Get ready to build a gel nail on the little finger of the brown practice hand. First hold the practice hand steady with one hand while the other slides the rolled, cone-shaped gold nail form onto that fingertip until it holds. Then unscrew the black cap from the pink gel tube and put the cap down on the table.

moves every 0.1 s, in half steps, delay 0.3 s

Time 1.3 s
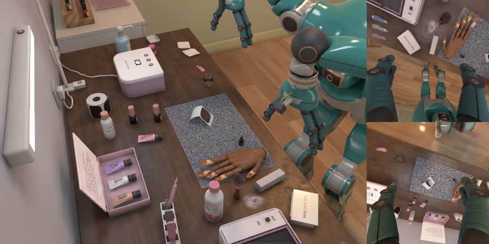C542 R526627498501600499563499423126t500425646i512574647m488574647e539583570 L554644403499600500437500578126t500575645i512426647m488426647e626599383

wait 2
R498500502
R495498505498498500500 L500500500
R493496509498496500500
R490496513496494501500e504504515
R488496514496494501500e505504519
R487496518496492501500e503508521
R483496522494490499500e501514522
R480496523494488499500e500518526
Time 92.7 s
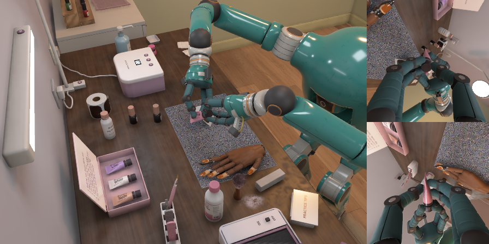C542 R498663442492561421574556536006t500485645i512506645m488511646e513636561 L507654435433554551432428488010t500513645i512487646m488486646e610651379

R502502500489508508500 L500502498556456460500
R504502501489510506500 L500502498556456460500
R504502501489510506500m500479490 L500502500554456460500e506484499
R504502501487508508500 L500502500554456460500
R502502500487508508500 L500500500554454460500t500486494i500511496m500513495
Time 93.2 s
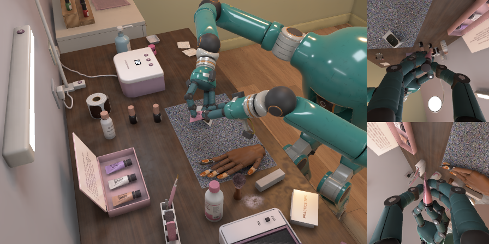C542 R498663442480551416572565523006t500485645i512506645m488511646e514638565 L507655435433554550430477432010t500513645i512487646m488486646e611649378

R502502498489510508500 L500502500556454460500t500484493i500512495m500515494
R504502499489510508500 L500500500556454462500t500483492i500514494m500516493
R504502501489508508500 L502502500554456461500t500484493i500512495m500514494
R504502501489508508500 L502500500554456460500t500483492i500513494m500515493
R502502498489510508500 L500500500556456460500
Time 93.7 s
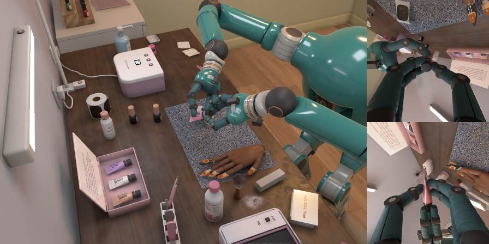C542 R498663442469540414569572508006t500485645i512506645m488511646e515639567 L507655435433554550467539414009t500513645i512487646m488487646e612646378

R502502498489510508500 L500500500554454461500
R504502501489510508500 L502500502554454460500i500513495
R502500500489508508500e497502493 L500498502552458463500
R502502498489508508500 L500500500547462467500e506482501
R502500498491506507500 L500500502538470473500e513450508
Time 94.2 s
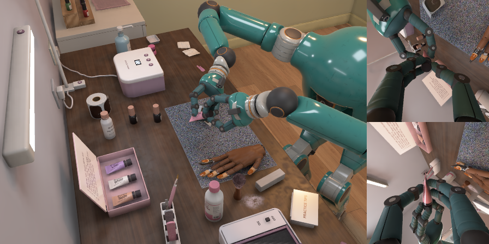C542 R498664442458528413563577494006t500485645i512506645m488511646e514641567 L508655435432554550522579443009t500513645i512488646m488487646e614643378

R502500500493504505500e495514495 L500500502527478480500e518424517
L500498500516488488500e512442516
L498500498
hold
hold
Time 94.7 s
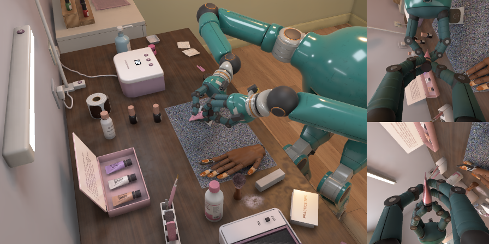C542 R499663442452518414558580484006t500485645i512506645m488511646e513643565 L508655435433555550554582483009t500513645i512488646m488487646e617632379

L500500500
L500500498
L503498496
L505494495498500502500
R500500502 L509490493495502503500
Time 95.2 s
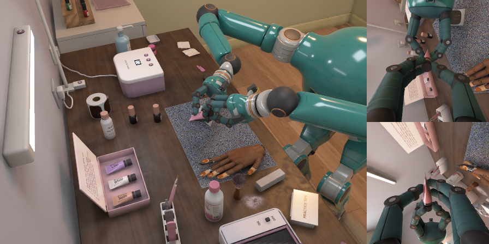C542 R499663442452518414558580484006t500485645i512506645m488511646e513644565 L508655435433554550555582484009t500513645i512488646m488487646e617630380

L511490492495504503500t500485493i500511496m500513495
L514490490495504503500t500483492i500512495m500514494
L513492492493504503500t500488495i500509497m500510496
Rm500479488 L509492493493504505500
L505496497495504503500
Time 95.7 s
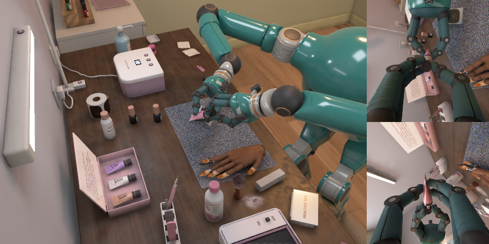C542 R499663442452518414558580484006t500485645i512506645m488511646e513644565 L510653433433554550553583481009t500513645i512487646m488487646e619629379

L502498498
hold
hold
hold
R496500501504498501500t500524488i500483491m500480490 L505500497496504499500
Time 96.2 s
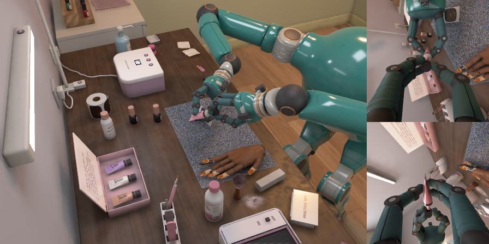C542 R499663442452518414558580484006t500485645i512506645m488511645e513644565 L512652432433554550550583476009t500513645i512487647m488486646e621629378

R492502503512496500500t500521490i500485493m500483492 L513500492488508498500t500489496i500509497
R481504507524492502500t500518492i500487494m500485493 L523500483478514499500t500490496m500510496
R474504512532486503500t500517493i500488495m500486494 L534498475468522499500i500508497
R467504515538484502500t500516493i500489495m500487494 L541498470462528498500m500509496
R465504515542482502500t500515494i500490496m500488495 L543498470458530498500t500490496
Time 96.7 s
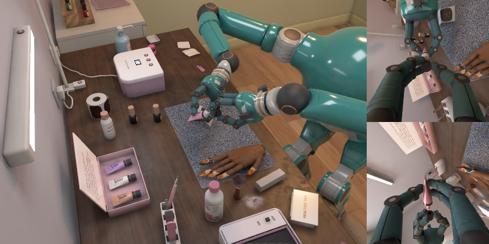C542 R497664442454523414558581491006t500485645i512506646m488511645e513643566 L514652431435558549549581469010t500513645i512487647m488487646e622629378

R465506515546480503500t500514494 L543502466456534498500i500507497
R463506515548480503500 L544506462456538496500
R464508513548478503500 L544510462458540494500m500509497
R466508513550478503500 L542514462459540492500t500489495i500508497m500510496
R465508515550478503500t500513495i500491496m500489495 L540520459461542490500
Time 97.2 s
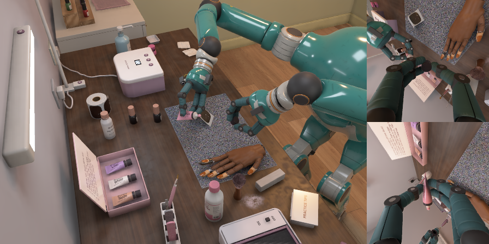C542 R489666447466554423555578531007t500485645i512507646m488511645e515638567 L525652422448575540535562430010t500513645i512487646m488486646e625626377

R463508515550478503500 L541524457463544489500t500490496i500507497m500509497
R461512515548480503500e488478430 L539530455465546489500
R461516515548480503500 L537534455468548487500
R459520516548480503500 L533538454470548485500t500491496
R457524516550480503500 L531540454470548483500t500490496i500508497m500510496
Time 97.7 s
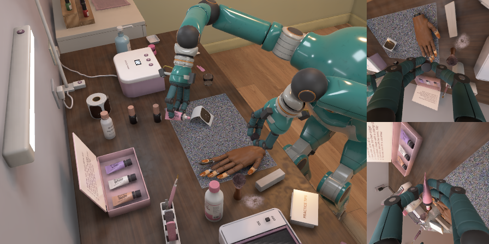C542 R479669451479583449543555572007t500484645i512507646m488511645e511634554 L537658410467591526505529404010t500513645i512487646m488486646e626624378

R455526516550480505500 L531544454474548482500t500491496m500509496
R455526516548480505500 L529548456476546482500
R455528518548480503500 L522558463480540485500i500507498
R455528518548480503500 L514564472486532488500e493518495
R461528515546480505500 L509568481491522491500e493518495
